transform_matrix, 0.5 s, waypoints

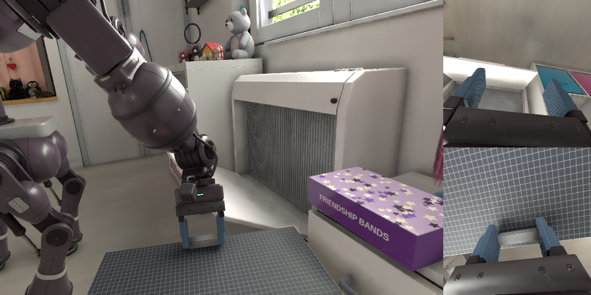R 557 -581 393, -11 -40 -91, -97 26 0, 59. L 457 -35 696, 0 0 -100, 0 100 0, 94. Camera 438 -1027 707, 34 90 -27, 93 -37 -6
right matrix: -0.235 -0.966 -0.107 0.557 -0.879 0.258 -0.400 -0.581 0.414 0.000 -0.910 0.393; gripper: 0.059
left matrix: -1.000 -0.001 0.002 0.457 -0.001 1.000 -0.001 -0.035 -0.002 -0.001 -1.000 0.696; gripper: 0.094

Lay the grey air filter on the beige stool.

right matrix: -0.237 -0.966 -0.104 0.557 -0.879 0.259 -0.401 -0.581 0.414 -0.004 -0.910 0.390; gripper: 0.049
left matrix: -1.000 0.000 0.000 0.457 0.000 1.000 0.000 -0.035 0.000 0.000 -1.000 0.695
